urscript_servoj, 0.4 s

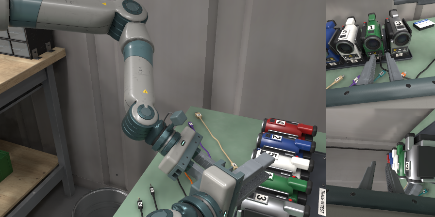R joints 56 1 -56 59 111 -24 27, 795 242 178, 39 92 -8, -10 -4 -99, 28. L joints 72 52 -104 109 0 -57 -82, 734 300 48, 86 0 -50, 0 -100 0, 28. Torso joints 764. Camera 824 -300 610, -34 79 -51, 92 39 -1
servoj([0.9733, 0.0143, -0.9783, 1.0214, 1.9395, -0.4276, 0.4745]) # right
rq_move(199) # right
servoj([1.2518, 0.9076, -1.8221, 1.9110, 0.0046, -0.9925, -1.4232]) # left
rq_move(199) # left
set_torso([0.764])

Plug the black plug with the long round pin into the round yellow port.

servoj([0.9734, 0.0138, -0.9789, 1.0219, 1.9386, -0.4261, 0.4762]) # right
servoj([1.2514, 0.9152, -1.8214, 1.9291, -0.0003, -1.0049, -1.4232]) # left
